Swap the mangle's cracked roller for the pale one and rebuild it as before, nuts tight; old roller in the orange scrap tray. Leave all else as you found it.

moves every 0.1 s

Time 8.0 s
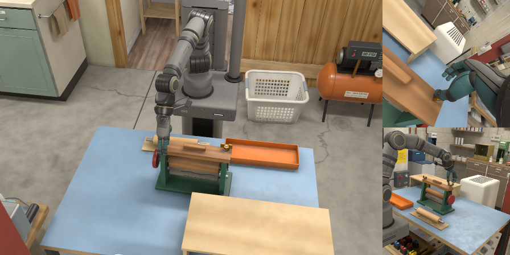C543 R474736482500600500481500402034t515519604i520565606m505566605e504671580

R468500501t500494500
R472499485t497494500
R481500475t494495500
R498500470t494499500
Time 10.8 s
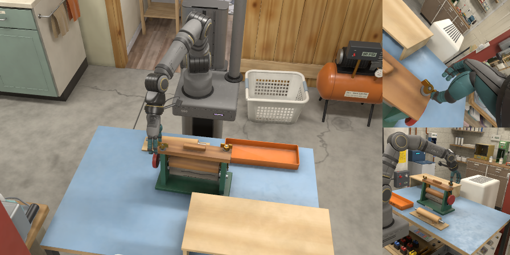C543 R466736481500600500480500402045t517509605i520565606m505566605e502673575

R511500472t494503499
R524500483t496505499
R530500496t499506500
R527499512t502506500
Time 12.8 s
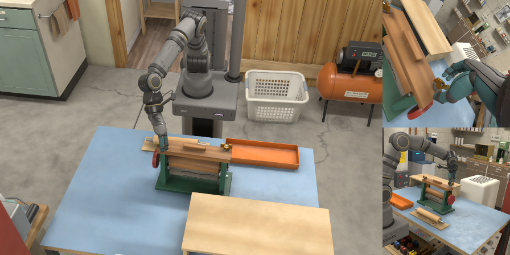C543 R471737486500600500523500403041t513512605i520565606m505566605e498672578

hold
Rt500505500i500495500m500495500
R500501500
R500501500501500500500t500505500i500495500m500495500
Rt500505500i500494500m500495500
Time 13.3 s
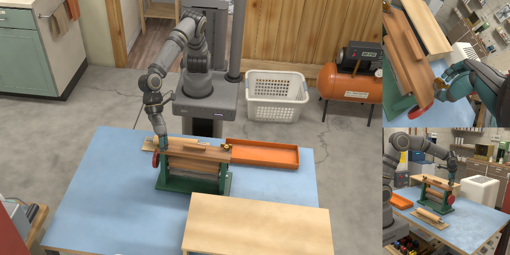C543 R471737486500600500523500403032t513517605i520561606m505561605e498672578

Rt500505500i500494500m500495500
Rt500505500i500494500m500495500
Rt500505500i500494500m500495500
Rt500505500i500494500m500495500
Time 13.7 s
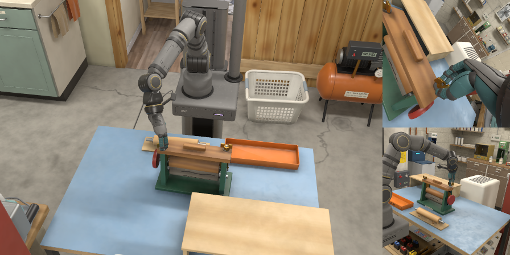C543 R471738486500600501523501403020t513522605i520554606m505555605e498672578

Rt500505500i500494500m500495500
Rt500505500i500494500m500495500
Rt500506500i500499500m500497500
Rt500504499i499497499m500499499
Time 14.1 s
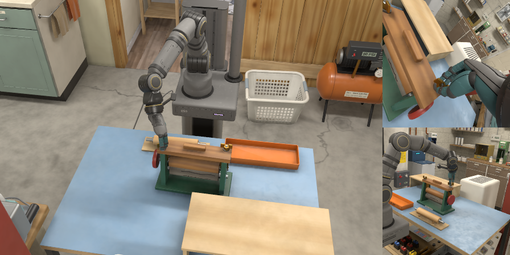C543 R472737486500600500523500403012t513526605i520550606m505551606e498672578

Rt500508497i499495498m500497498
Rt501511496i499492497m500495497
hold
hold
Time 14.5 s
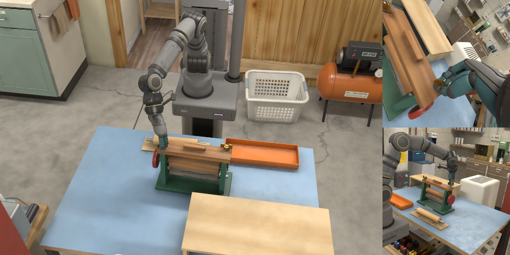C543 R472738486500600500523500403010t513527604i521549606m505551605e498672578

R499491500m500495498
R498483501
R493480505500502500500
R485485512500504500500
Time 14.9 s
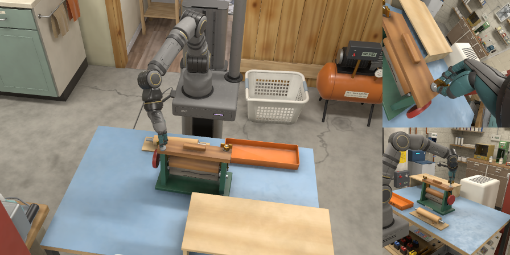C543 R471734487500600500523500403010t513527604i521549606m506551605e498672579

R472499523500508500500
R461514532500511500500
R454528539500513500500
R451537541500513500500
